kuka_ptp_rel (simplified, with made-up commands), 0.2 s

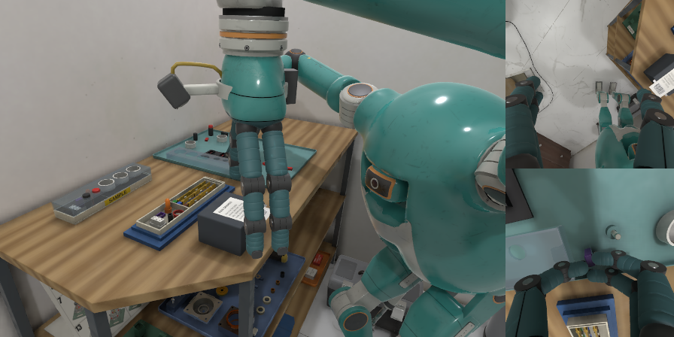R joints 102 105 -78 127 97 -76 -85, 401 -351 24, 0 0 -100, -66 75 0, 1, tips 0 -11 129, 12 11 131, -12 4 128. L joints 156 75 -102 83 -59 103 -51, 522 263 288, 0 0 -100, 0 -100 0, 126, tips 0 75 145, 12 -74 147, -12 -74 147. Torso joints 355. Base. Camera 593 555 462, -22 -88 -42, -97 23 3

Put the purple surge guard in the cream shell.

R: PTP_REL {A1 0.40, A2 0.22, A3 0.42, A4 0.00, A5 0.58, A6 -0.64, A7 -0.14}
R: GRIP(0.0)
